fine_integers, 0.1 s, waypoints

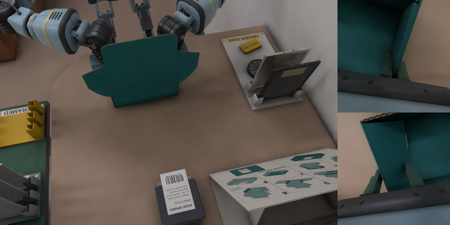R 545 -144 58, 1 3 -100, 7 100 3, 52. L 560 75 34, 0 0 -100, 6 100 0, 8. Base. Camera 1147 -126 799, -47 15 -87, 31 95 0
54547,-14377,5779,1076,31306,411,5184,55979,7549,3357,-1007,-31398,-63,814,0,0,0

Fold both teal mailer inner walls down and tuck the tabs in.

54451,-15591,3650,1065,31312,101,5178,55950,7479,3009,-905,-31390,-194,0,21,-58,0
